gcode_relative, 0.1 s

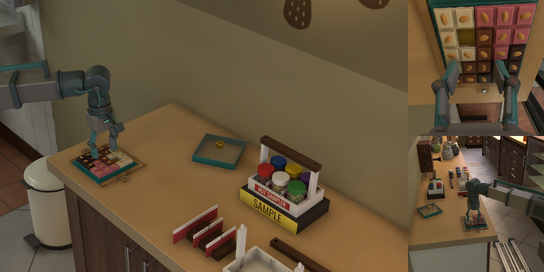R 454 500 42, 0 0 -100, -2 -100 0, 54. Base. Camera 1672 -304 1023, -59 60 -54, 70 71 2

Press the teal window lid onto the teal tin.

G91 G1 X6.8 Y8.7 Z8.5
